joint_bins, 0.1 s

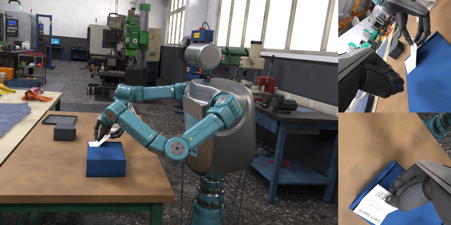R joints 89 21 -76 97 74 -100 -107, 537 -87 132, 69 -2 -72, -72 1 -69, 0, tips 15 40 123, 21 54 125, 4 56 125. L joints 62 19 -31 86 73 -75 -44, 594 51 154, 23 -26 -94, -17 94 -30, 0, tips 14 -40 124, 21 -48 125, 4 -49 125. Torso joints 245. Base. Camera 713 1451 577, -29 -94 -20, -96 27 9

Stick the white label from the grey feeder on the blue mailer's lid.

130 122 129 123 129 126 131 1 128 128 128 128 128 128 128 128 128 128 128 128 128 128 128 128 0 128 128 128 128 128 128 128 128 128 128 128 128 128
